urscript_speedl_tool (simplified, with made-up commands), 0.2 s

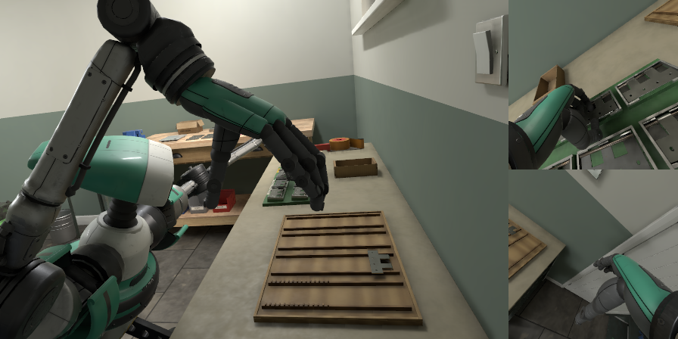R -7 130 386, -1 100 0, 98 1 -17, 96, tips 15 -12 123, 21 106 124, 4 106 125, -13 107 122, -28 104 102. L 126 429 1396, 3 99 -12, -98 5 18, 9, tips 18 -30 107, 18 -63 108, 7 -44 64, -10 -43 57, -22 -42 52. Base. Camera 1304, -3 25 97, 99 13 0

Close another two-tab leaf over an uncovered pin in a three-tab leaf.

right: speedl(in_tool([0.000, 0.000, 0.000, 0.00, 0.00, 0.00]), a=5)
right: rq_move(0)
right: set_thumb([0.000, 0.000, 0.000])
right: set_index([0.000, 0.000, 0.000])
right: set_middle([0.000, 0.000, 0.000])
right: set_ring([0.000, 0.000, 0.000])
right: set_little([0.000, 0.000, 0.000])
left: speedl(in_tool([0.000, 0.000, 0.000, 0.00, 0.00, 0.00]), a=5)
left: rq_move(241)
left: set_thumb([0.000, 0.000, 0.000])
left: set_index([0.000, 0.000, 0.000])
left: set_middle([0.000, 0.000, 0.000])
left: set_ring([0.000, 0.000, 0.000])
left: set_little([0.000, 0.000, 0.000])
set_base([0.000, 0.000, 0.00])
